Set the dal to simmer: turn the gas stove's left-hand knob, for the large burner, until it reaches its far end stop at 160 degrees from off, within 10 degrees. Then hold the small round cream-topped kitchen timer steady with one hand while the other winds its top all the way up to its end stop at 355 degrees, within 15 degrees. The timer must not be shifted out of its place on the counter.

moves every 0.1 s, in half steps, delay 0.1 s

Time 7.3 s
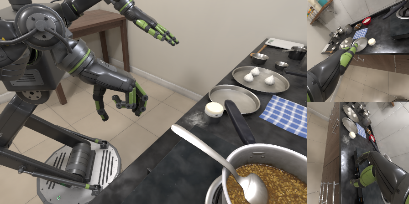C537 R481571331511598483593496536051t515513625i523577625m506581625r490540566l479539560e392536287 L493563408506599491401507508028t555396575i526359601m505347602r483355597l460379587e459518493

R521570494476474478500t500509500i500495500m500489500 L514558501495522488500e508538527
R519566494476476478500t500504500i500497500m500495500 L516558501495522488500
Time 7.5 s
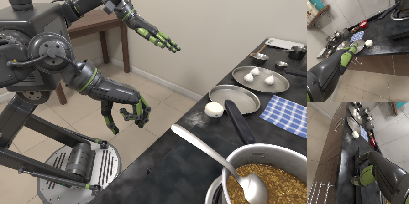C537 R484579330520595476589493546038t515519625i523570625m506573625r490540566l479539560e391535288 L495569408510599488402512517028t555396575i527359601m505347602r483355597l460379588e460522496

R515562493474478476500t500503500m500497500 L518558502495524488500l500498497
R510556495472480474500t500501500 L518558502497524488500
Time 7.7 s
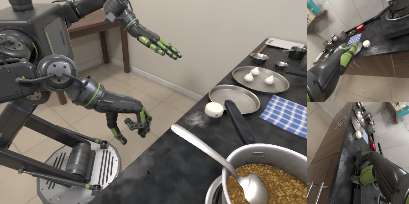C537 R488588328533589467582490556032t515522625i523569625m506569625r490540566l479539560e391535288 L498578408514598485405518527028t555396575i527359601m505347602r483355597l460379588e461527499

R508552495470480471500t500506499i500496499m500496499r500500499l500500499 L520558502497522486500
R506544495470482471500t500501500i500499500m500499500l500500499 L522558502497522484500e504546518
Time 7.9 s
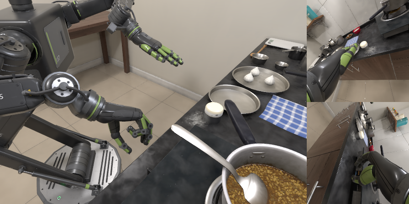C537 R489594327544580461577489563029t515524624i523568625m506568625r490540566l479539560e391536287 L500584407518597483409523535028t555396575i527359601m505347602r483355597l461379588e461533501

R503536492468486471500t500501500m500501500l501500500 L522558502499524484500
R499530492464488469500i500502500l500500501 L524558502499524486500
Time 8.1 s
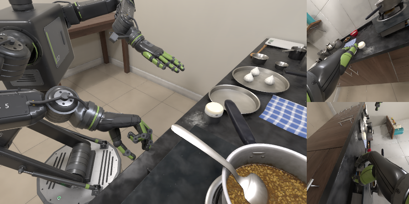C537 R490597326552573456573488567027t515525624i523567625m506567625r490540566l479539559e391539287 L502589407521596481413527542028t555396575i527359601m505347602r483355597l461379588e462538503

R495522490461488467500i500501500 L526558502499524486500
R493514489461490467500 L528556500501526484500
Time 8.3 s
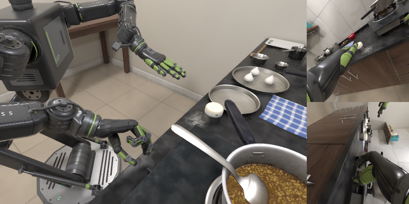C537 R490601324564556448568490573029t515525624i523568625m506569625r490540566l479539560e392541287 L506598407525594478421533552028t555396575i527359601m505347602r483355597l461379588e462544505

R489506489460494469500 L528554500501524484500
R487498487458496468500 L528550500501524486500
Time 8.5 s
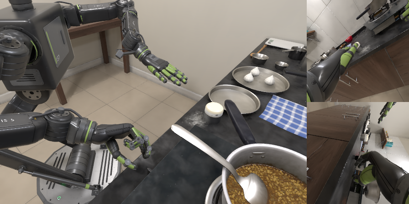C537 R489601322571540442565493576029t515525624i523568625m506569625r490540566l478539560e393543286 L509604407528593477428537559028t555396575i527359601m505347602r483355597l461379588e462549506

R485492489464496473500e510506499 L524542502501520488500e500526500
R487490493472498480500e502510498 L518530502501516490500
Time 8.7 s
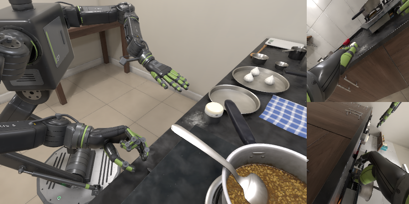C537 R488600321575527439564496577029t515525624i523568625m506569625r490540566l478539560e394543286 L512608407530592475434539564028t555396575i527359601m505347602r483355597l461379588e461552506

R490492495481500486500 L510516501
L504506502498504498500
